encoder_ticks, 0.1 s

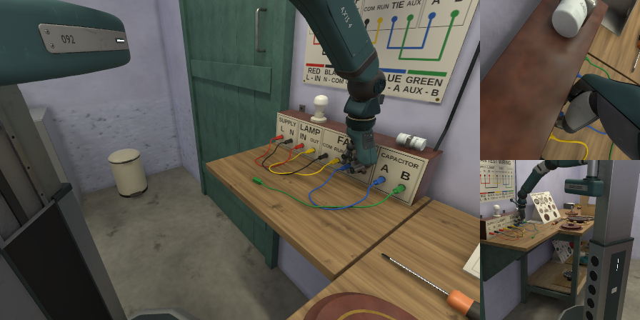R joints -19 85 52 38 92, 660 246 49, -12 60 -79, 29 -74 -60, 5, tips 10 33 123, 15 63 126, 7 45 63. Torso joints 860. Base. Camera 338 -325 368, 2 89 -45, 100 -3 -2
1828,3017,2637,2482,3091,5,10,33,123,15,63,126,7,45,63,860,0,0,2048

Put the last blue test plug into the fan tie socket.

1837,2961,2727,2433,3065,18,14,24,124,15,71,125,6,44,69,861,0,0,2048
